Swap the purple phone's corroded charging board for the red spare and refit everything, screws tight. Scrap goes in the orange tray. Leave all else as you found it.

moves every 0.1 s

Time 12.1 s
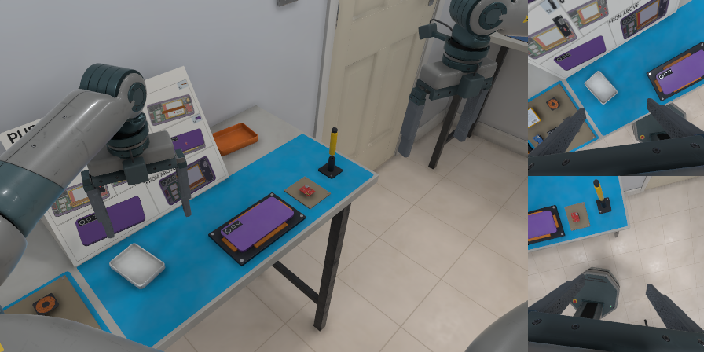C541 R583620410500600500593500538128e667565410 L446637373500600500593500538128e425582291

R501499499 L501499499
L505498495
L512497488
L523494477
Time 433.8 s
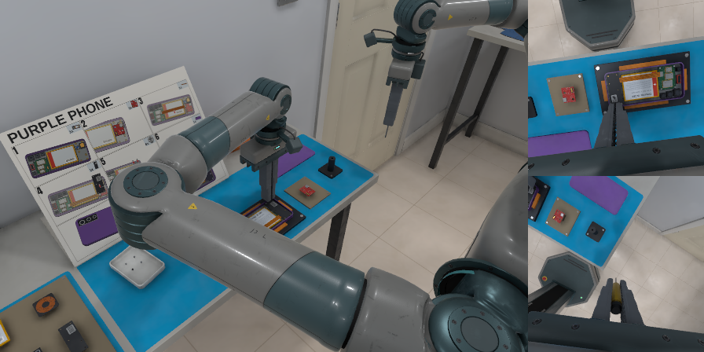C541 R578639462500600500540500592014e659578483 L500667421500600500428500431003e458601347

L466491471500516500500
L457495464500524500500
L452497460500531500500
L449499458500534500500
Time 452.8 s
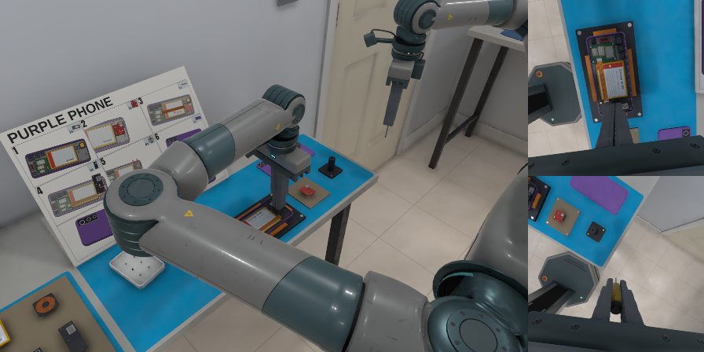C541 R578639461500600500540500592014e659579483 L507668414500600500431500572001e457602346

hold
hold
hold
L499499498
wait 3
L500502499
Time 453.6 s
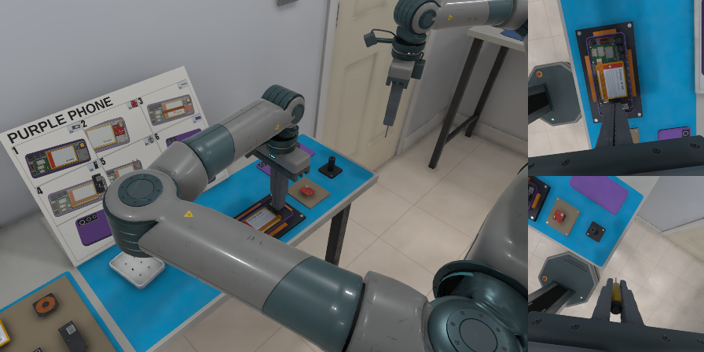C541 R578639461500600500540500592014e659579483 L507668414500600500431500572001e457602346

L500504499
L500506498
L500505498
L499503497
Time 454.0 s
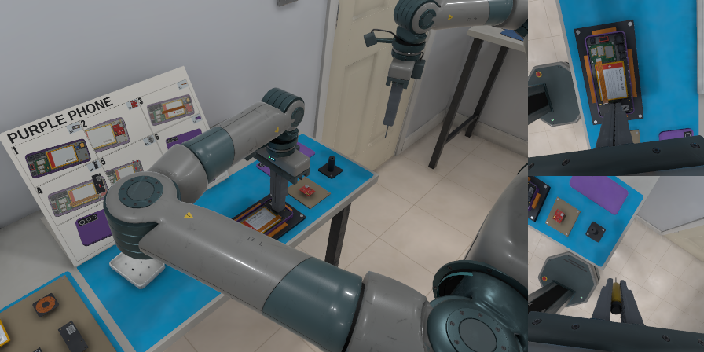C541 R578639461500600500540500592014e659579483 L507670414500600500431500572001e457604346

L497501496
L495500494
L493500492
L492500491
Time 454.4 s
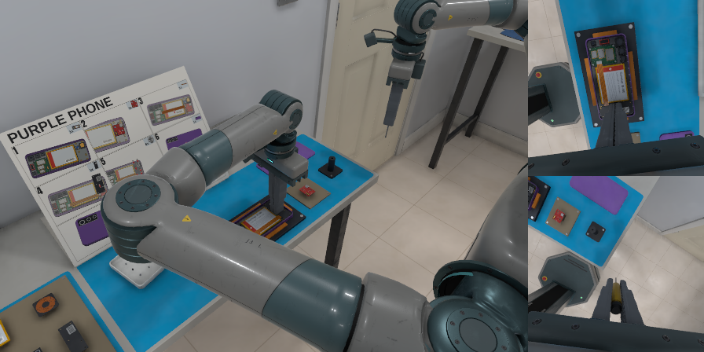C541 R578639461500600500540500592014e659579483 L506670413500600500431500572001e456604344

L491500491
L492500491
L491500490
L491500490
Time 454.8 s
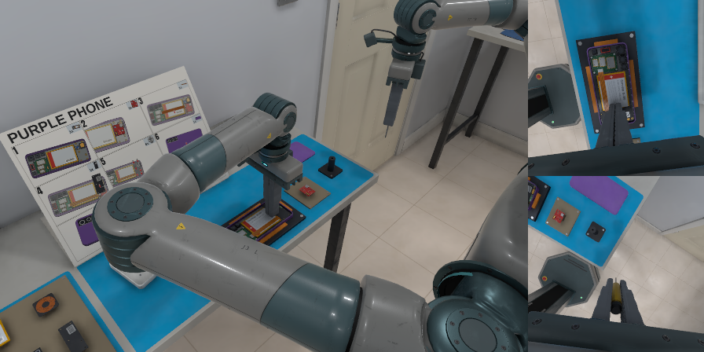C541 R578639461500600500540500592014e659579483 L503670410500600500431500572001e454604340

L491500490
L492500491
L492500491
L494500492
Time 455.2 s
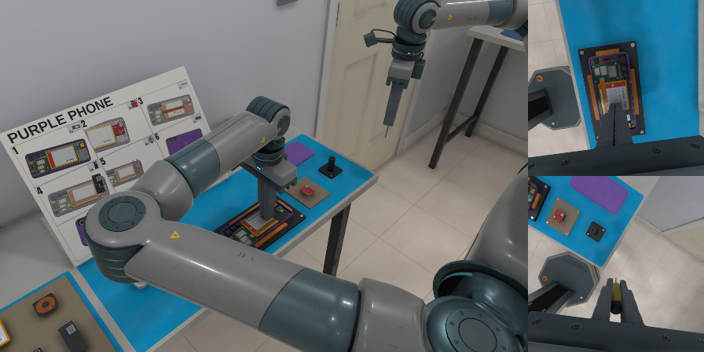C541 R578639461500600500540500592014e659579483 L500670407500600500431500572001e453604336

L495500494
L497498496
L499496498
L504493503
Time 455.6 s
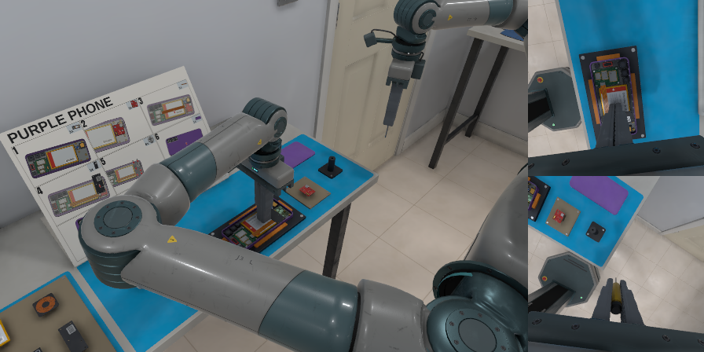C541 R578639461500600500540500592014e659579483 L498670406500600500431500572001e452604335

L510492508
L517493515
L521496519
L520498518
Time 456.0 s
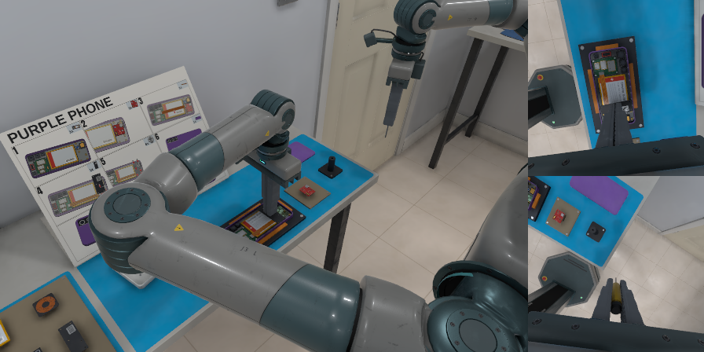C541 R578639461500600500540500592014e659579483 L503667411500600500431500572001e455603341

L516500514
L509503507e506498512
L504505502e503501506
L501506500
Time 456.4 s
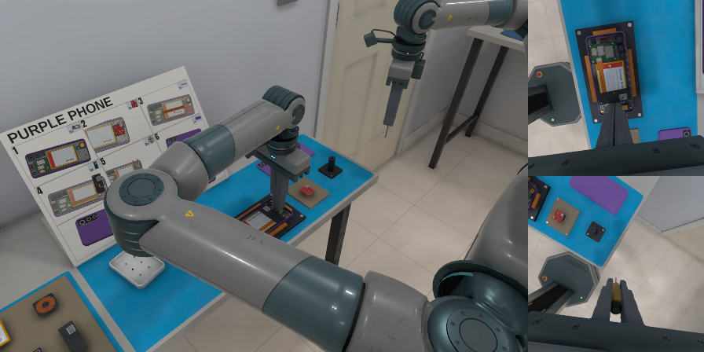C541 R578639461500600500540500592014e659579483 L507668414500600500431500572001e457602346

L500505499
L499504497
L497501495
L495501493
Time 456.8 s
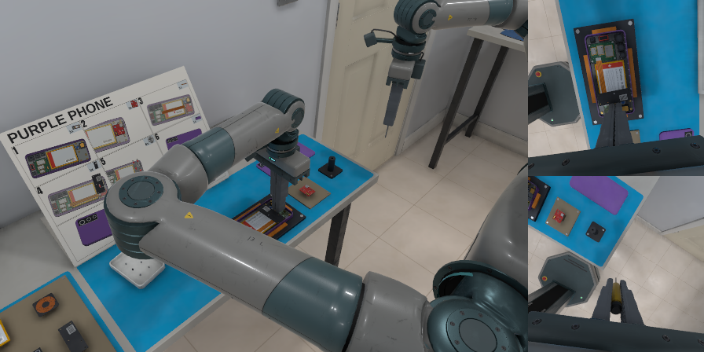C541 R578639461500600500540500592014e659579483 L507670414500600500431500572001e457603346

L493501492
L491501491
L491501490
L491501491
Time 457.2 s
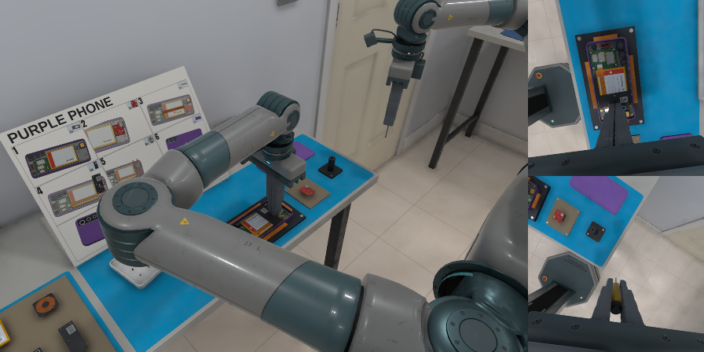C541 R578639461500600500540500592014e659579483 L504670412500600500431500572001e455604342

L493500491
L495498494
L498495497
L500489499
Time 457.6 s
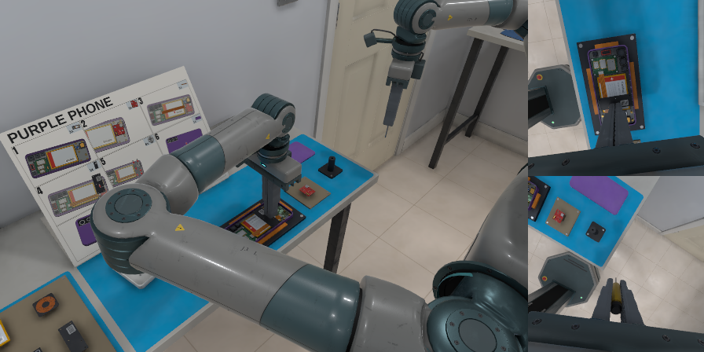C541 R578639461500600500540500592014e659579483 L502670410500600500431500572001e454604340

L501484499501497500535
L501486497504484500500
L500492495508469500500
L499497493512457500500
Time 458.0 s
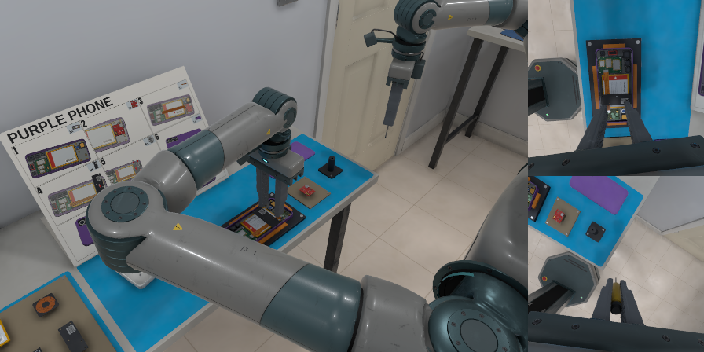C541 R578639461500600500540500592014e659579483 L503665410500600504420497560036e454601338

L499498491514452500500
L500499491514450500500e494498481
L500499491514449500500e496498487
L500499492514449500500e497498492
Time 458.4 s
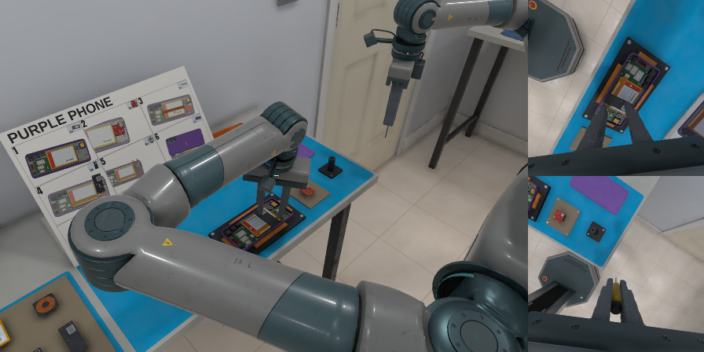C541 R578639461500600500540500592014e659579483 L502665407493598519400492504036e451601331

L500499492514449499500e500502500
L500499492514451499500e502502506
L500500492513454500500e503501511
L499501490510465500500e502503508
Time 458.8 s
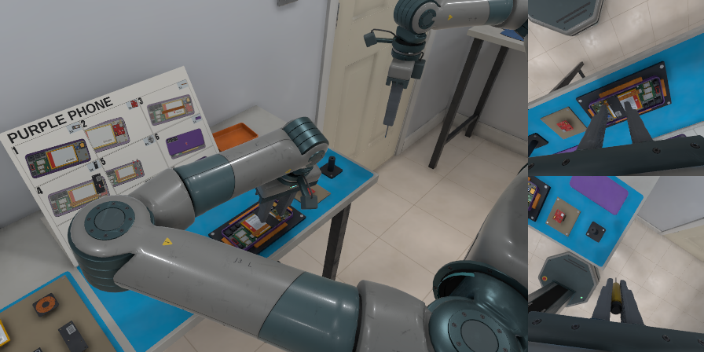C541 R578639461500600500540500592014e659579483 L502665404479594527416497446036e452601332

L499503488506478500500
L499502490
hold
L500500497500499500500
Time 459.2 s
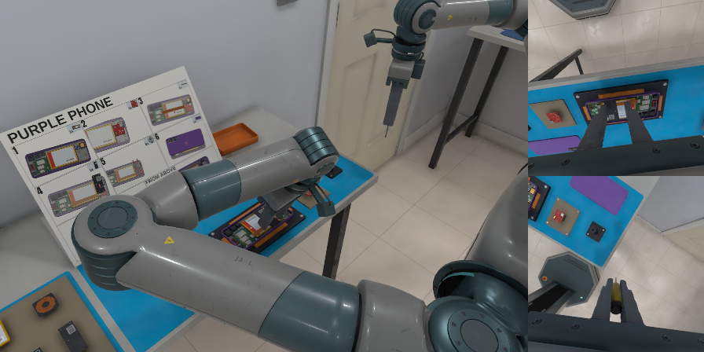C541 R578639461500600500540500592014e659579483 L502666401474593527428500431036e452602332

hold
hold
L503498505
L505496511499503500464
L506496513496516500500
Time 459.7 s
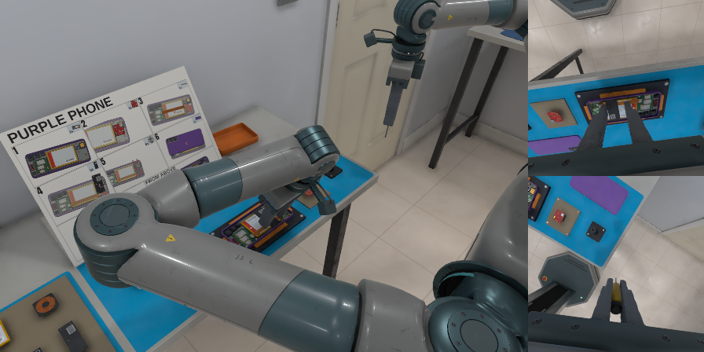C541 R578639461500600500540500592014e659579483 L502666403474593527427500431027e452602334

L505497510491532500500
L504498507488544500500
L503498506487550500500e498497492
L503499507487552500500e500497498
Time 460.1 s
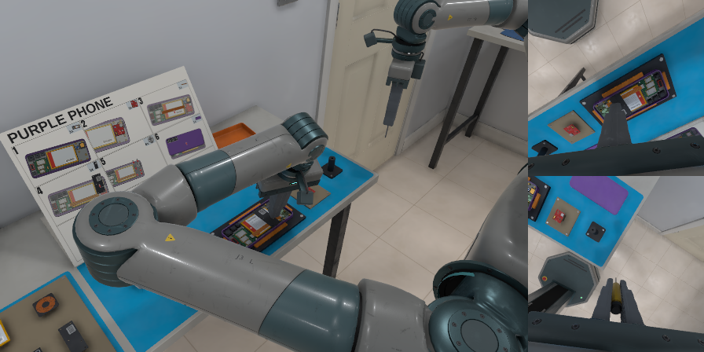C541 R578639461500600500540500592014e659579483 L504665406486596524405493470000e452601333

L503499507486553500500
L504499507486552500500
L504499507486552500500
L504500506486551500500
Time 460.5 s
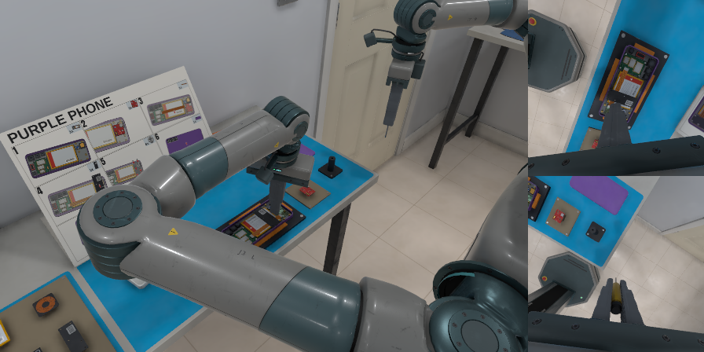C541 R578639461500600500540500592014e659579483 L505665409497599512406493534000e453600336

L503500506487548500500
L504504509491534500500
L506508513496518500500
L505510511499506500500
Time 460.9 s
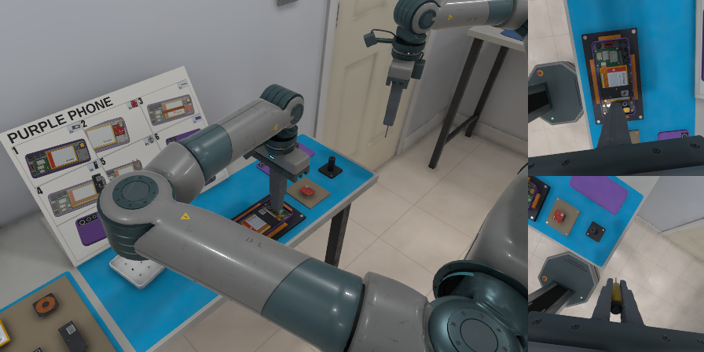C541 R578639461500600500540500592014e659579483 L507667413500600500430500571000e456601344

L503509505
L501507500
L500506498
L498503497
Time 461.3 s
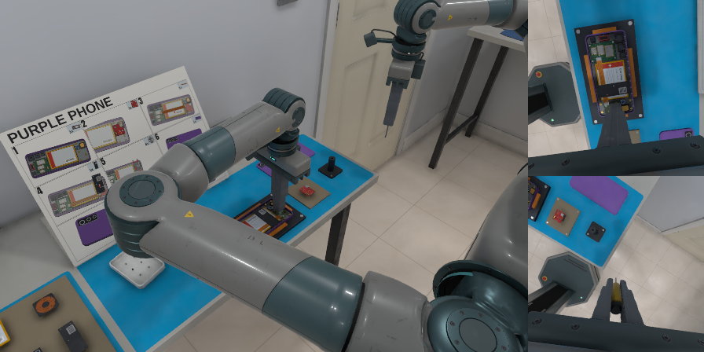C541 R578639461500600500540500592014e659579483 L507670414500600500431500572000e457603346

L497501496
L494500494
L493500492
L491500491
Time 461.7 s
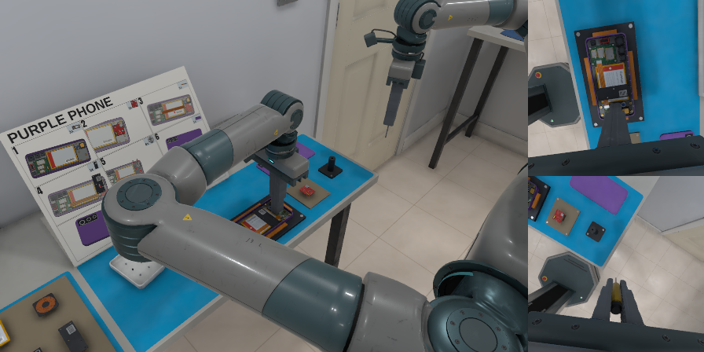C541 R578639461500600500540500592014e659579483 L506670413500600500431500572000e456604344

L491500490
L492500491
L493500492
L496498495
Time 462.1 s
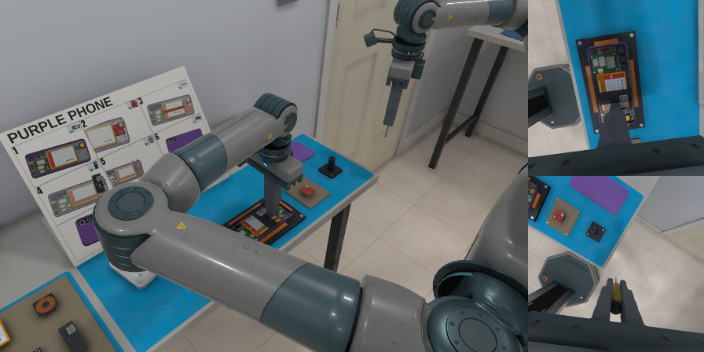C541 R578639461500600500540500592014e659579483 L503670410500600500431500572000e455604341

L499495497
L501488498e501491500
L501483498501497500536e501488499
L501486496504484500500e497490490
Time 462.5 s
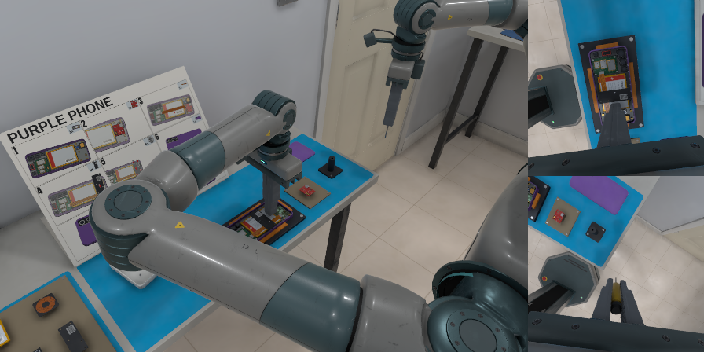C541 R578639461500600500540500592014e659579483 L503667410500600500430500572010e454601340

L500492495509469500500
L499497493512457500500
L499498492514452500500
L499499492514450499500
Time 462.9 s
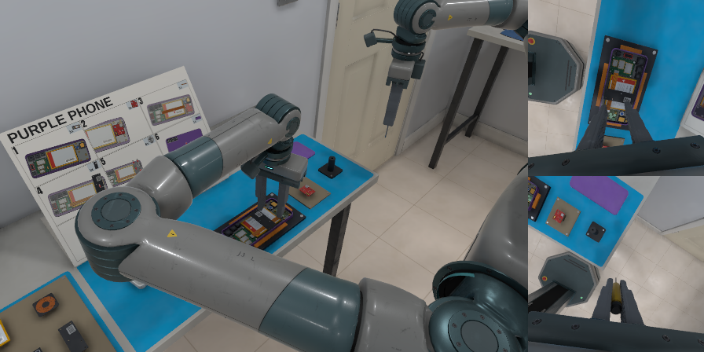C541 R578639461500600500540500592014e659579483 L502665408497599512406493535036e452600333

L500499492514449499500
L500499491514449499500
L500499491514449500500e500499500
L500500492514451500500e502498506
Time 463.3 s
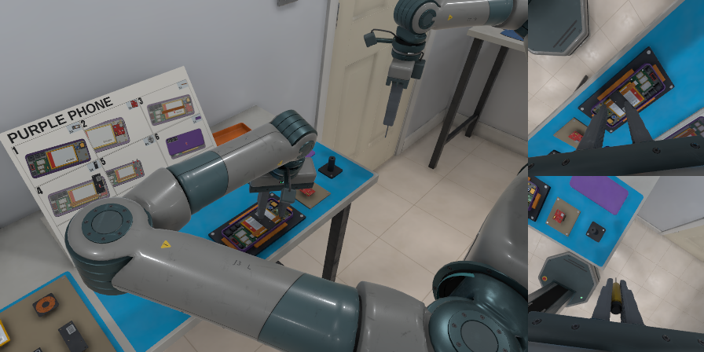C541 R578639461500600500540500592014e659579483 L502665405486596524404493473036e451601330

L500500492513454500500
L499502490509465500500
L499503488506478500500
L499503490
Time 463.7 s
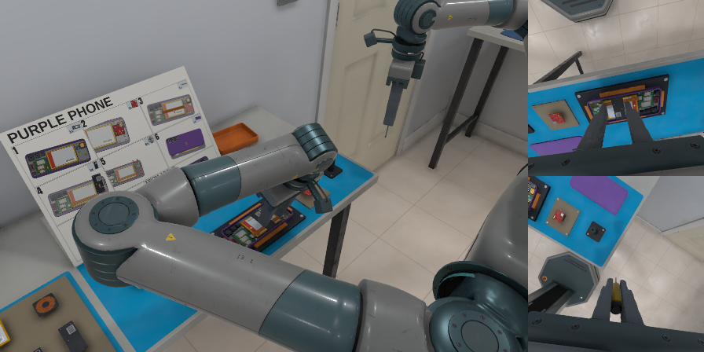C541 R578639461500600500540500592014e659579483 L502666403475593527426499433036e452601333

hold
hold
hold
L501502499500500500497
